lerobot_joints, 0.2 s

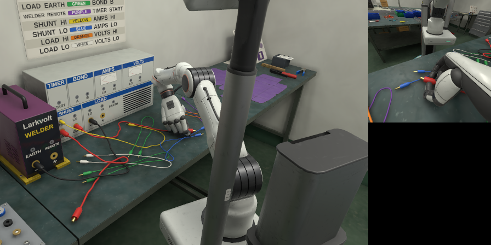R joints 6 55 59 -65 142 155, 579 -140 -2, -21 -43 -88, -90 44 0, 2, tips 24 49 153, 26 83 155, 9 62 102, -14 57 90, -30 56 82. Torso joints 410. Base. Camera -440 486 717, 75 -44 -49, -47 -88 8
{"j1.pos": 5.9, "j2.pos": 54.9, "j3.pos": 59.3, "j4.pos": -65.1, "j5.pos": 142.5, "j6.pos": 154.5, "grip.pos": 2, "thumb_x.pos": 24.3, "thumb_y.pos": 48.7, "thumb_z.pos": 153.1, "index_x.pos": 25.6, "index_y.pos": 83.0, "index_z.pos": 155.3, "middle_x.pos": 9.4, "middle_y.pos": 61.8, "middle_z.pos": 101.6, "ring_x.pos": -13.7, "ring_y.pos": 57.3, "ring_z.pos": 90.4, "little_x.pos": -29.9, "little_y.pos": 56.0, "little_z.pos": 81.6, "t1.pos": 409.6, "forward.pos": 0.0, "left.pos": 0.0, "turn_left.pos": 0.0}

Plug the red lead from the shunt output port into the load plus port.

{"j1.pos": 5.9, "j2.pos": 54.9, "j3.pos": 59.3, "j4.pos": -65.0, "j5.pos": 142.4, "j6.pos": 154.5, "grip.pos": 0, "thumb_x.pos": 26.3, "thumb_y.pos": 60.1, "thumb_z.pos": 148.7, "index_x.pos": 28.1, "index_y.pos": 71.1, "index_z.pos": 149.8, "middle_x.pos": 9.4, "middle_y.pos": 61.9, "middle_z.pos": 97.1, "ring_x.pos": -13.7, "ring_y.pos": 57.3, "ring_z.pos": 86.4, "little_x.pos": -29.0, "little_y.pos": 56.9, "little_z.pos": 78.2, "t1.pos": 409.6, "forward.pos": 0.0, "left.pos": 0.1, "turn_left.pos": 0.0}
